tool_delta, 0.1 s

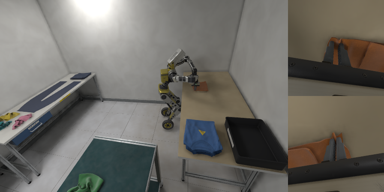R 627 1097 1741, 1 100 0, -96 1 27, 5. L 676 1097 1964, 0 100 0, 96 0 -27, 12. Base. Camera 1913, -7 54 84, 99 13 0

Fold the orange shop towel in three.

R501500504499500500499 L501500503500501500497 B500500500
